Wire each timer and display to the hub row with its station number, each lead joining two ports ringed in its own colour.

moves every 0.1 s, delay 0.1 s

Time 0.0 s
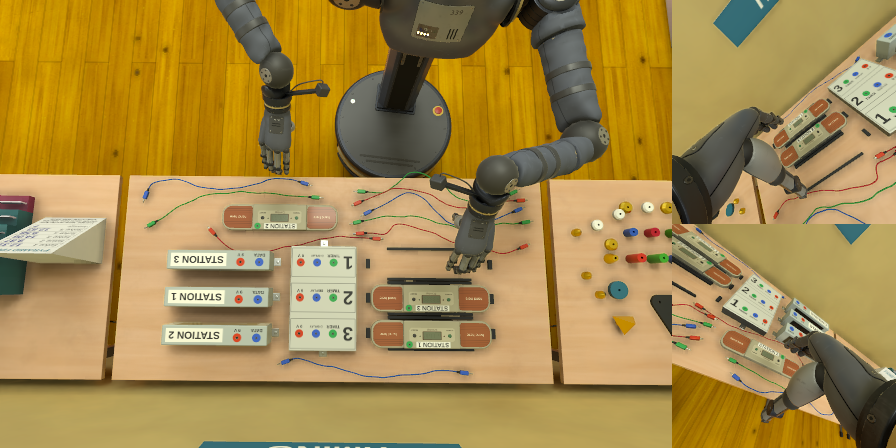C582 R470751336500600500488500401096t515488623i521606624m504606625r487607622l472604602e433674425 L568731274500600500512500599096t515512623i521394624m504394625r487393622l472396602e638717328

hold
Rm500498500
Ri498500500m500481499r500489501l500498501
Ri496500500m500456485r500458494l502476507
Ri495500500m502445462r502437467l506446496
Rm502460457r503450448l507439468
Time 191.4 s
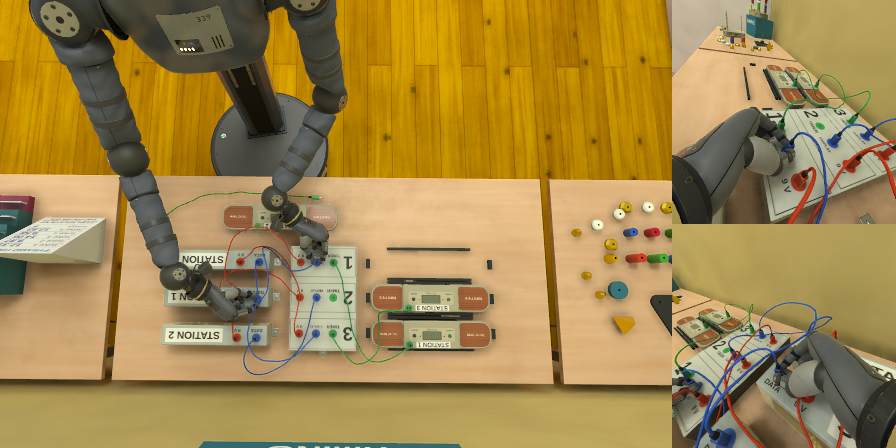C582 R445789240567572517533491406000t518539624i516559626m507545563r490543556l478542551e374742325 L487801269503565424400506501000t519461623i517441625m506455562r490457556l478458551e497757373

R500504502t498491501i499505500m500499510r500498506l501498506 L499502498t500503500i500498500
R500502502t497490501r500499505l500499503 L499498499t499504500i500498499
R500499502t497491501i499505500r500500504l500500502 L499495501
Ri499501500m499500502r500500504l500500502 L500492504
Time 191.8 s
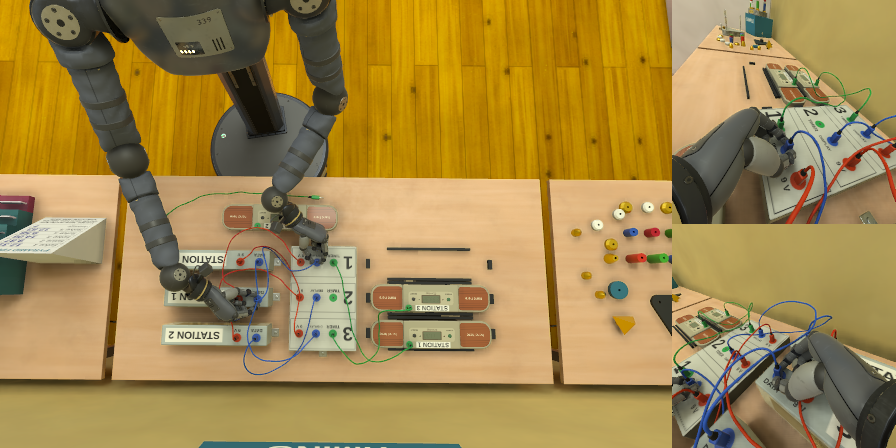C582 R445789240566573518534492406007t516532624i516563626m507544572r490541563l479540557e374742326 L486802268503566425400505501004t519464623i517437626m506455562r490457556l478458551e497757373

R500497502r500499505 L501489506
R498496500i500499500 L500480508
R495493499t500502500r500499503l500499501 L500470509500501499500
R493486498r500499500 L500464509502503496500t498502501i499500500m500501505r500502503l501502503e514499506
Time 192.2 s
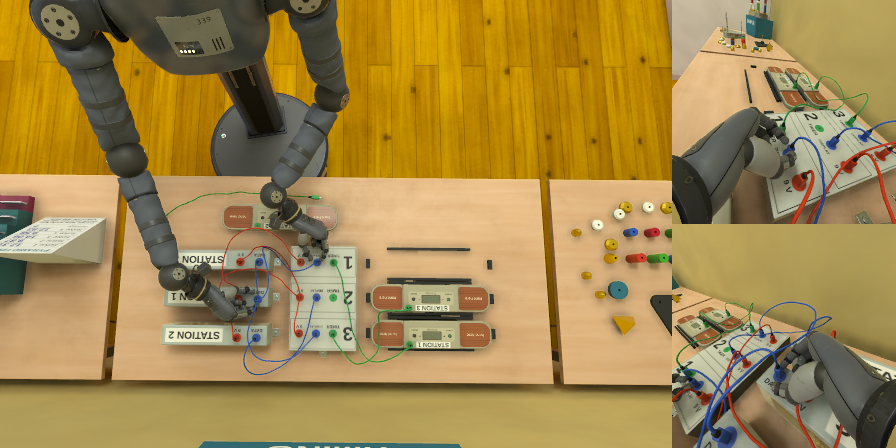C582 R444788240566573518534492406013t514526625i515564626m506544574r490540568l478540559e373743326 L486796271502566425400505501005t519466623i517436625m506455562r490457556l478458551e499757376

R492478498t501503500r500500498 L500463509504506493500t497503501m500501506r500503504l501503505e516497502
R492471500499500501500r500500498 L499470511506510490500t497503501m500500506r500501505l500501503e518496503
R491466504498500503500r500500498 L499480513508513487500t498503501i499500500m500499504r500501503l500501505
R487468510497499506500r500500499l501500500 L499491515509514484500m500500502r500500502
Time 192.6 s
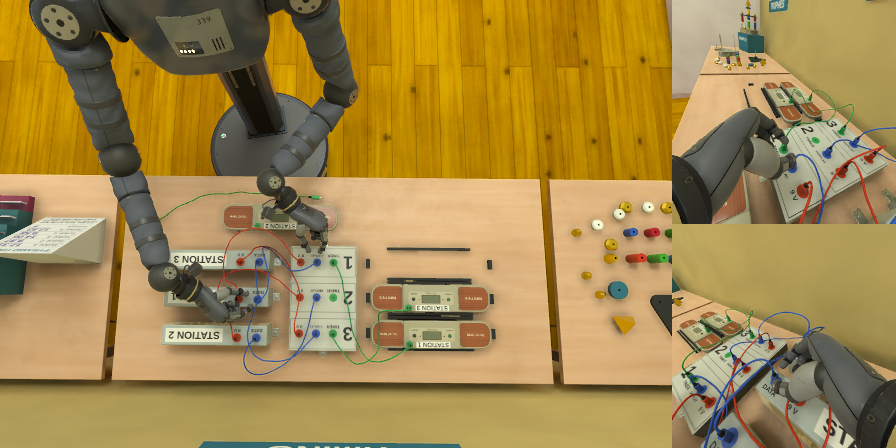C582 R441779239566573517534492406010t515529625i515564626m506544574r490540567l478539560e368742326 L486781275502571429402514511008t516468624i516436625m506456568r490459560l478460555e506756378

R481472515496499510500 L499499516510515483500m500500502r500500502l501501504
R475481521495499514500 L498505517511516483500m500500502r500500502l501500502
R470490525493498516500 L498508517511517482500m500500502r500500502
R467499527492498517500 L498509516510517482500m500500502r500500502e522491504
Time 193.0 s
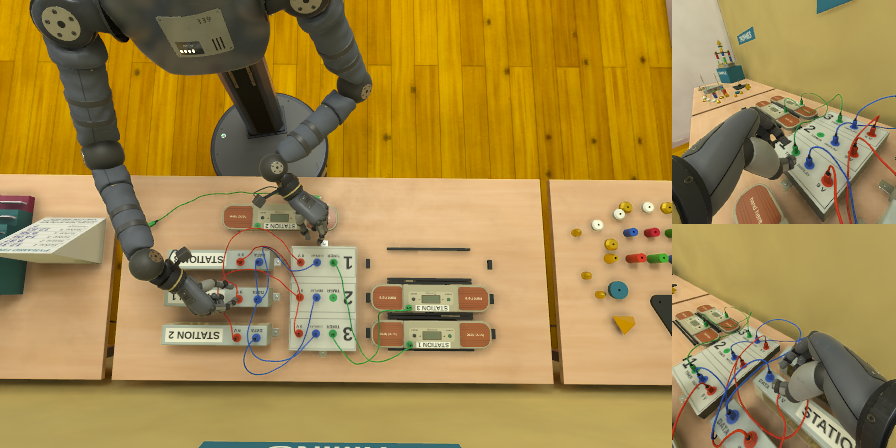C582 R432767246554583513536491407010t515529625i515564626m506544574r490540566l479539560e356743329 L486780283506580440413534537010t515471625i515436625m507455571r490459563l478461559e514754382

R467505527493498518500 L498509516510516483500r500500502e521491502
R468509528493498519500 L498508516511516483500m500500502e519491503
R467512528492498519500 L498508516511516483500r500500501e517491503
R467514528492498518500 L498509517511516483500m500501501e516491502
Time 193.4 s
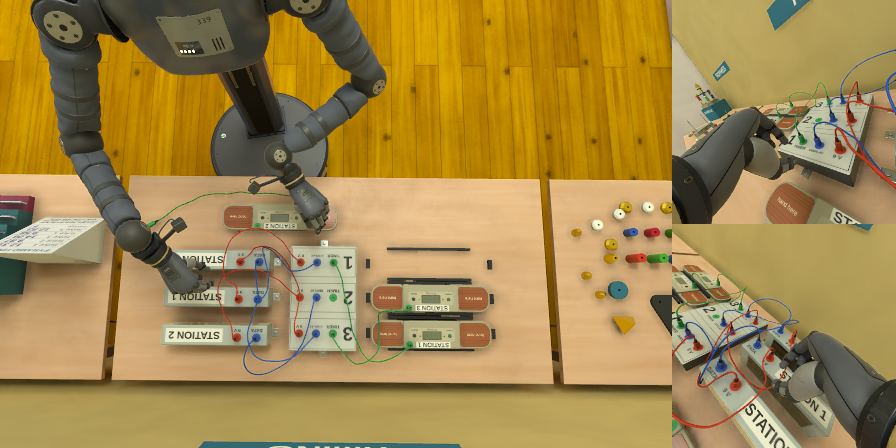C582 R417769257529596503540490409010t515529625i515564626m506544574r490540566l479539560e342743338 L485784291515586451438547563010t515471625i515436625m507456573r490460565l479461559e523750383

R467515528493498518500 L498509517511516483500
R467516528493498519500 L498509517510516483500
R467516528492498519500 L498509517510516483500
R467516528492498519500 L498509517511516483500
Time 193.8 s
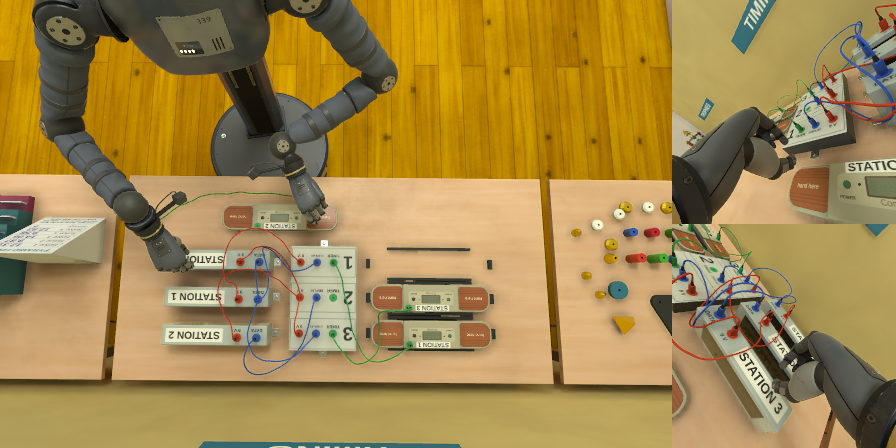C582 R401775269501600491546491411010t515529625i515564626m506544574r490540566l479539560e330742348 L485788298528588460468547582009t515471625i515436625m507456574r490460566l479461559e530746384

R467517528492498518500 L498509517511516482500
R468519527493498518500 L497510517511516483500e510492496
R468520527493499518500 L497510517511516483500
R468522527492499518500e485492525 L498510517511516483500
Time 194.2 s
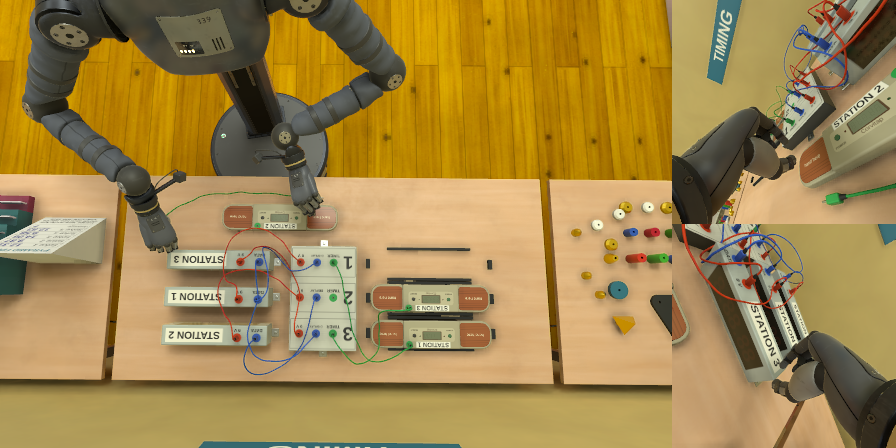C582 R385783281474594478550494414010t515529625i515564626m506544574r490540566l479539560e320739361 L484792306542584466502536593009t515471625i515436625m507456574r490460566l479461559e535743384

R469524526492498518500 L498510517511516483500
R470525524493499517500 L498511517510516483500
R472526523494499516500 L498511516510515484500
R478524518495499513500 L499512513508512487500
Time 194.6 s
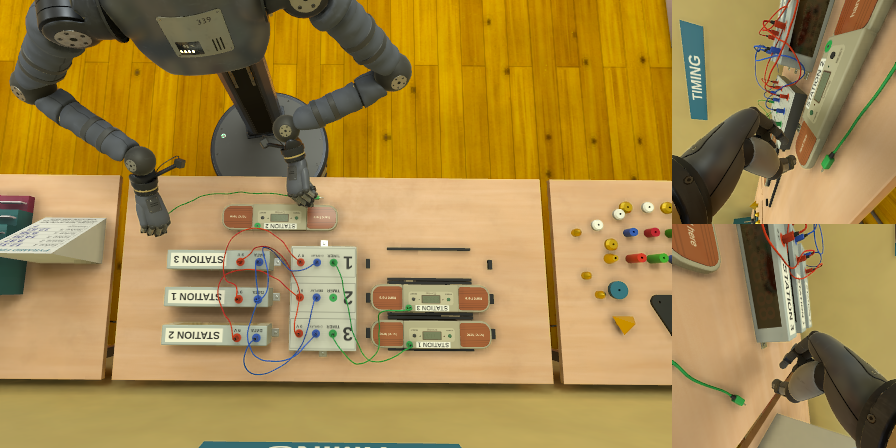C582 R370792292451581467553498415010t515529625i515564626m506544574r490540566l479539560e315736372 L484796314555577467533516593009t515471625i515436625m507456574r490460566l479461559e537741383

R484520513496499509500 L499512510506509491500
R491514507498500505500 L499511506504505495500
R496509503499500502500 L500509502502502498500
R499505500 L500505501501501499500
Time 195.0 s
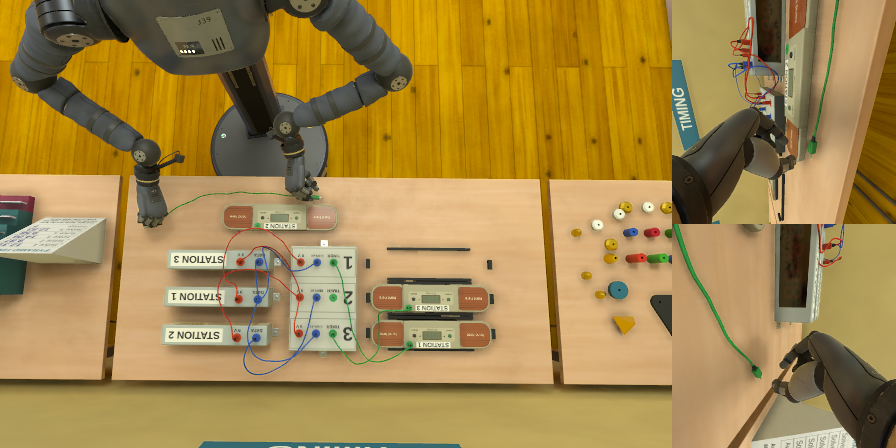C582 R362801298441571462554500416010t515529625i515564626m506544574r490540566l479539560e315736378 L483801318562571466547501588009t515471625i515436625m507456574r490460566l479461559e537741383

R500502500
hold
hold
hold
L501505500
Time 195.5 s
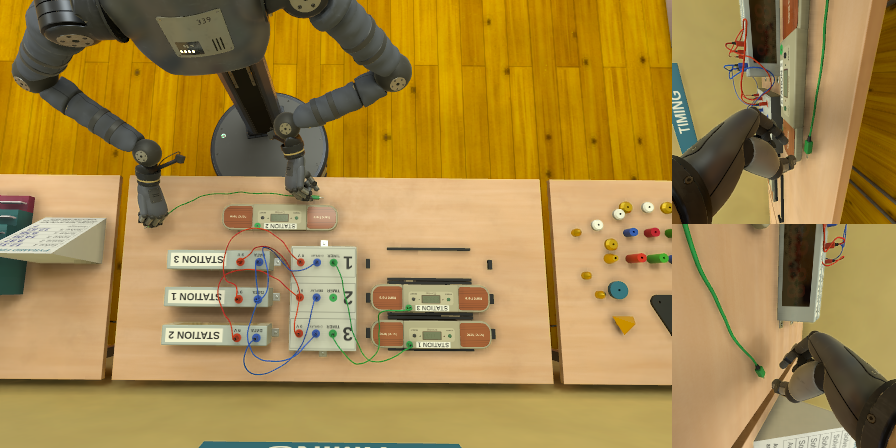C582 R362802298440571462554500416010t515529625i515564626m506544574r490540566l479539560e315737379 L483802319562571466548500588009t515471625i515436625m507456574r490460566l479461559e537741383

L501511500500499500500
L501516501e495503498
L501517501500498500500
L501514501500497500500
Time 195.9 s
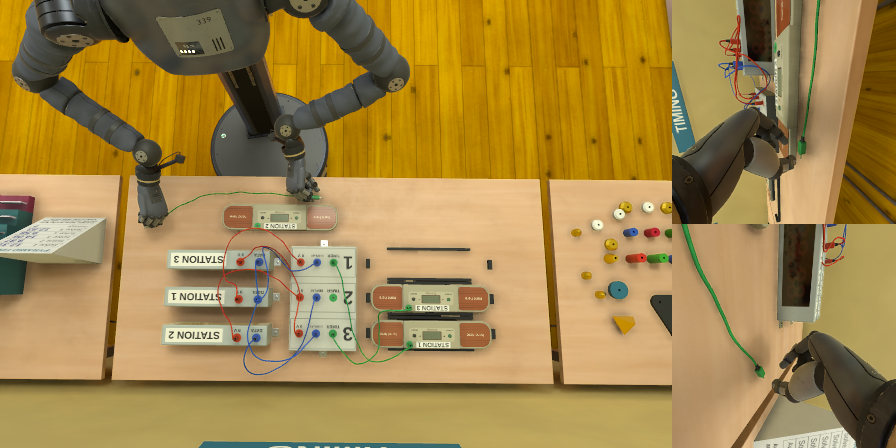C582 R362802298440571462554500416010t515529625i515564626m506544574r490540566l479539560e315737379 L484807319563571467547500588009t515471625i515436625m507456574r490460566l479461559e536742383

L499510503500495500500
L498505506500490500500
L497502509500484500500
L496500509500481500500
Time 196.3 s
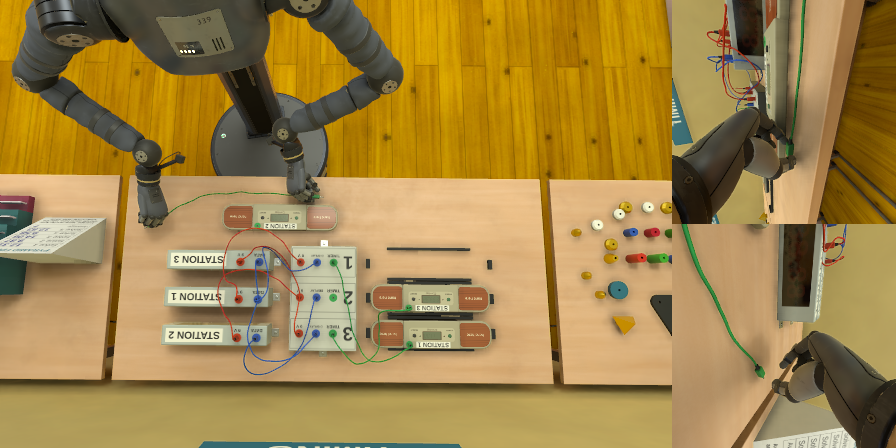C582 R362802298440571462554500416010t515529625i515564626m506544574r490540566l479539560e315737379 L484811320565570473538500592009t515471625i515436625m507456574r490460566l479461559e532745383

L496498507500480500500
L498493504500483500500e482510497
L498487501500488500500
L499485499
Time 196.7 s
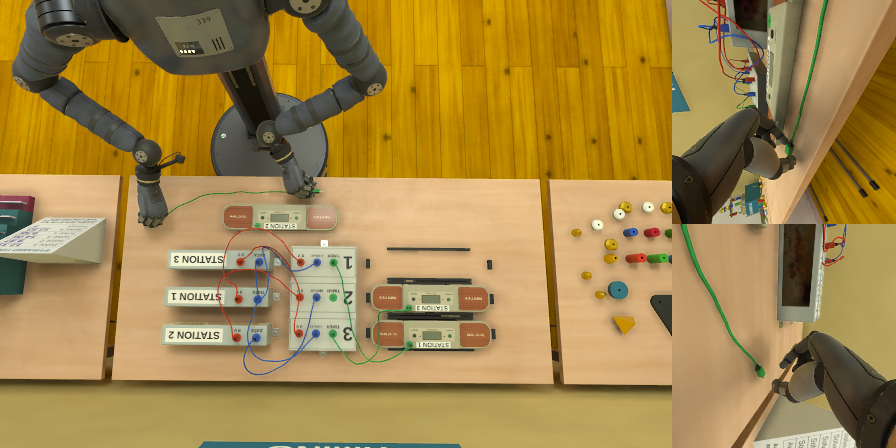C582 R362802298441571462554500416010t515529625i515564626m506544574r490540566l479539560e315737379 L483810324570571492511500599009t515471625i515436625m507456574r490460566l479461559e522751384

L500488499
L501493499500500499500
hold
hold
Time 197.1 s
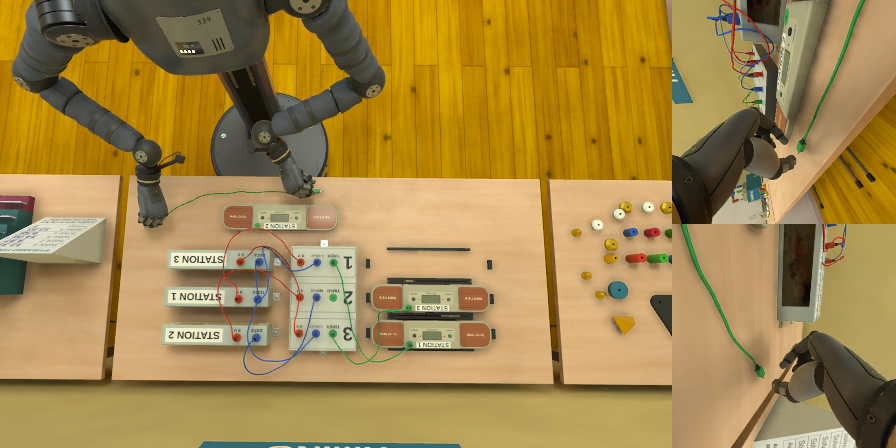C582 R362802298440571462554500416010t515529625i515564626m506544574r490540566l479539560e315737379 L483805324571571495506500600009t515471625i515436625m507456574r490460566l479461559e522751383

hold
hold
R499505500500501500500 L501504498500498500500
R499510499 L502507497500495501500
R498514498500501500500 L502510497501495501500
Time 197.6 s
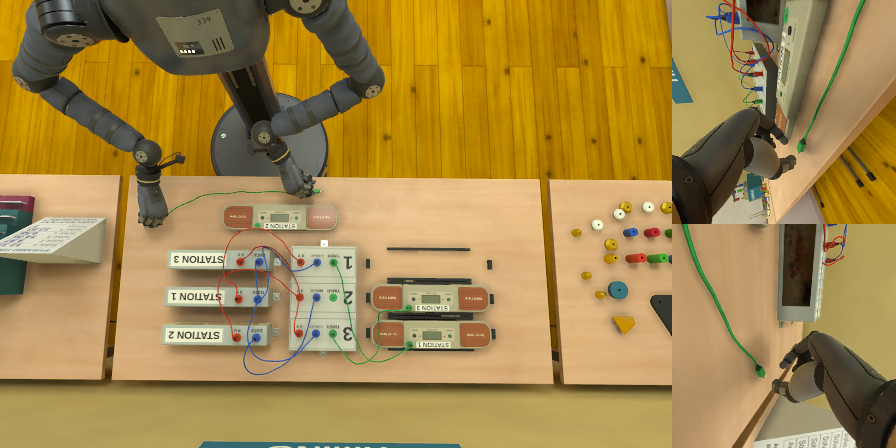C582 R362803298440571462554500416010t515529625i515564626m506544574r490540566l479539560e315737379 L483805324571570496505500600009t515471625i515436625m507456574r490460566l479461559e521752383

R497517497 L502512498501496500500
R498516498500501500500 L502511499500497500500
R500512500 L501508500
R500507501 L500506500
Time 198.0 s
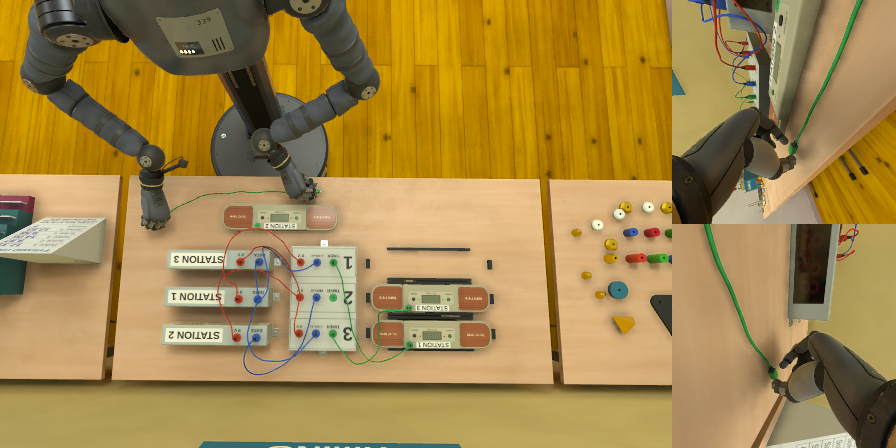C582 R361810297440571463553500415010t515529625i515564626m506544574r490540566l479539560e318740379 L484810323571571501498500600009t515471625i515436625m507456574r490460566l479461559e518753383

R500505500 L499504500
L500502500
Rt501500499
hold
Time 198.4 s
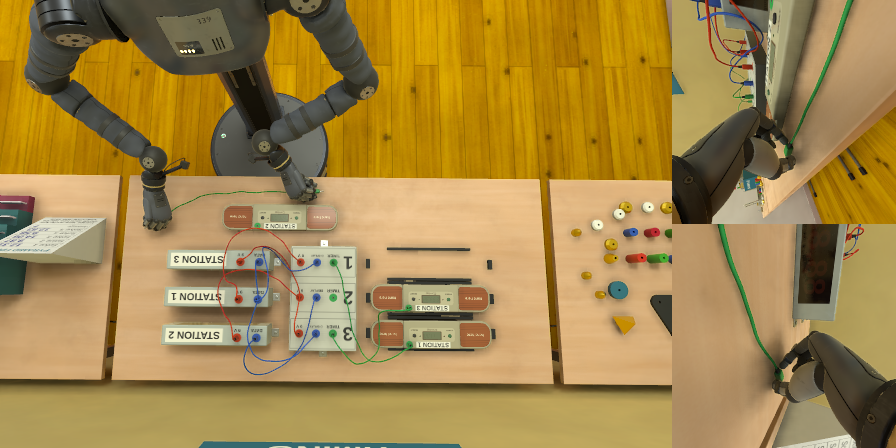C582 R361812297440570463552500415009t514529624i515564625m506544574r490540566l479539560e319741379 L484812323571571501498500600009t514471624i515436625m507456574r490460566l479461559e518753383

hold
Rt501504500i501496500 Lt501495500i500503500
Ri500495500 Li501504500
Rt500504500 Lt501494500i501505500
Rt500504500i501493500 Lt501495500i501506500
Rt500504500i501493499 Lt501495500i501506500
